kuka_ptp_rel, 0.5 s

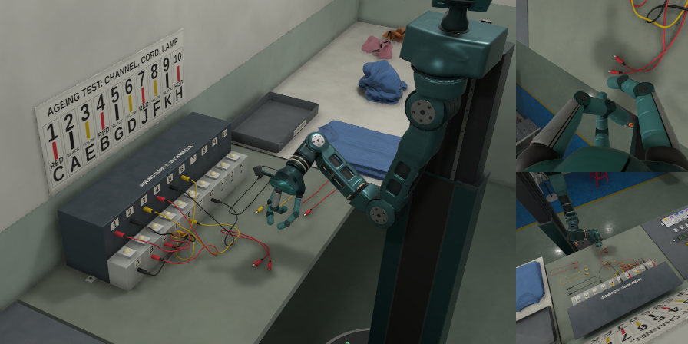R joints 93 6 115 72 -100 119, 242 -326 927, 50 -3 -87, -87 5 -50, 27, tips 0 29 106, 16 9 153, -15 9 152. Torso joints 689. Base. Camera 1479 441 2009, -70 -47 -53, -57 82 3

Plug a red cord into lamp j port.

PTP_REL {A1 0.02, A2 0.01, A3 0.14, A4 0.04, A5 -0.06, A6 0.14}
GRIP(27.3)
SET_torso({t1 -45.4})
